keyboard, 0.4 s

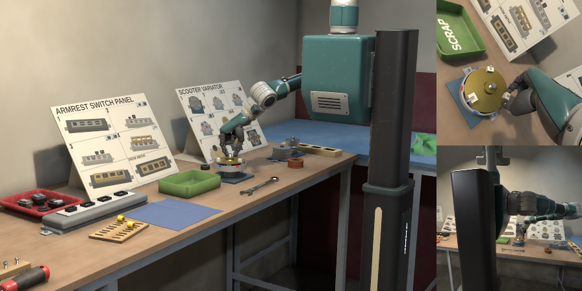R 47 439 1965, 1 100 7, -99 0 13, 3, tips 16 35 124, 16 61 125, 7 44 64, -10 43 57, -21 41 52. Base. Camera 515, 0 21 98, 100 0 0

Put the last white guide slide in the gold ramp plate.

> a1 f2 w1 i1 x3
